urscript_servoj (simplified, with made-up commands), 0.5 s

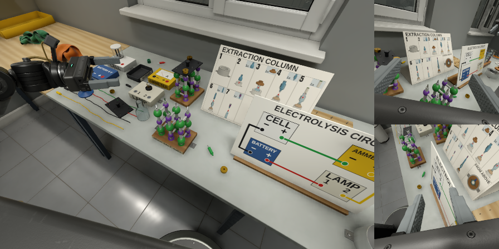R joints 131 84 -94 129 -60 32 -82, 417 -327 369, 39 66 -64, 86 -50 0, 41. L joints 20 60 6 113 -51 29 -110, 510 319 314, 44 -89 -7, -90 -44 0, 110. Torso joints 682. Base. Head 12 50. Camera 125 17 593, 62 14 -77, 21 -98 0
right: servoj([2.2796, 1.4689, -1.6447, 2.2497, -1.0514, 0.5532, -1.4380])
right: rq_move(160)
left: servoj([0.3464, 1.0434, 0.1122, 1.9656, -0.8884, 0.5123, -1.9279])
left: rq_move(0)
set_torso([0.682])
set_base([0.000, 0.000, 0.0000])
set_head([0.2165, 0.8765])

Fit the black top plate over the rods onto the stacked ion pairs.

right: servoj([2.2787, 1.4673, -1.6454, 2.2495, -1.0503, 0.5518, -1.4374])
left: servoj([0.3751, 1.0693, 0.0471, 1.8819, -0.9127, 0.5362, -2.0044])
left: rq_move(93)
set_base([0.000, 0.000, -0.0003])
set_head([0.2210, 0.8769])
